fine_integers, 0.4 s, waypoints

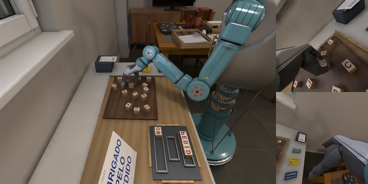R 477 74 448, 0 0 -100, 100 0 0, 96, tips 15 -12 123, 21 106 124, 4 106 125. L 487 363 48, 0 0 -100, -81 -58 0, 12, tips 15 -28 124, 16 -66 125, 7 -44 73. Base. Camera 83 921 555, 42 -65 -64, -84 -54 -1
47747,7383,44831,-22209,-22176,-46,9600,1503,-1202,12308,2122,10563,12425,404,10632,12533,48726,36299,4844,27930,-14348,37,1154,1529,-2839,12414,1552,-6612,12491,671,-4374,7342,0,0,0

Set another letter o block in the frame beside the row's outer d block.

47715,7375,44829,-22209,-22177,-46,9600,1500,-1198,12309,2123,10560,12426,403,10630,12534,45106,38501,9376,27935,-14358,45,0,1527,-3652,12243,1622,-5799,12319,674,-4376,6910,-9,1,0
